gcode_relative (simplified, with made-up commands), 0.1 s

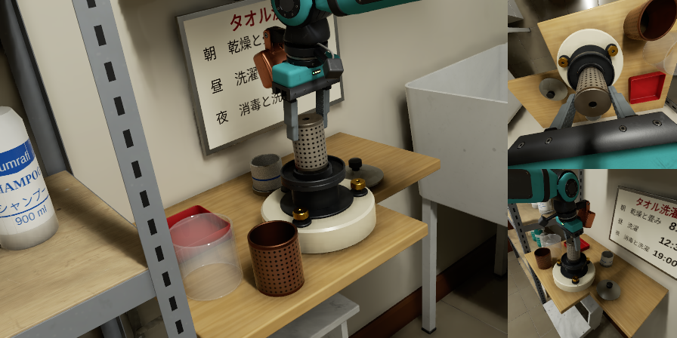R 704 66 198, 15 -1 -99, 7 100 0, 57. Camera 59 667 518, 74 -54 -40, -64 -75 -16

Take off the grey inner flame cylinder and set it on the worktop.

G91 G1 X0.3 Y5.2 Z9.6 A0.0 B0.0 C0.0 S45.3
